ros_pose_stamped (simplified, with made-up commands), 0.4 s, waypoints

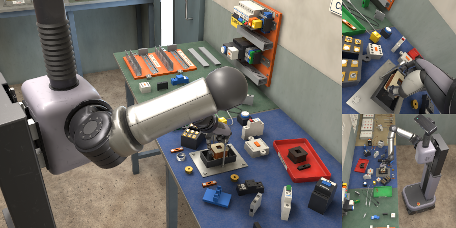R 486 -65 57, 2 13 -99, 97 -25 -1, 26, tips 12 13 104, 12 66 105, 5 38 53, -8 36 47. Base. Camera -148 -757 792, 46 70 -55, 83 -55 0
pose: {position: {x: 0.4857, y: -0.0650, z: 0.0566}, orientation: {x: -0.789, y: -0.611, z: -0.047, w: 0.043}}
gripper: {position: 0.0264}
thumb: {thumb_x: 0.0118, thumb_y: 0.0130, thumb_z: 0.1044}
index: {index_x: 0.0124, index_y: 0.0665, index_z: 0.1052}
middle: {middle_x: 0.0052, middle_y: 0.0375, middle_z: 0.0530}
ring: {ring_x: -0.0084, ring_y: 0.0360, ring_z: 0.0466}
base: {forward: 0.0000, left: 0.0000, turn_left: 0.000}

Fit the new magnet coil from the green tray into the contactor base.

pose: {position: {x: 0.4856, y: -0.0652, z: 0.0464}, orientation: {x: -0.789, y: -0.611, z: -0.047, w: 0.043}}
gripper: {position: 0.0110}
thumb: {thumb_x: 0.0150, thumb_y: 0.0519, thumb_z: 0.0894}
index: {index_x: 0.0180, index_y: 0.0274, index_z: 0.0901}
middle: {middle_x: 0.0052, middle_y: 0.0370, middle_z: 0.0533}
ring: {ring_x: -0.0084, ring_y: 0.0360, ring_z: 0.0465}
base: {forward: 0.0000, left: 0.0001, turn_left: 0.000}
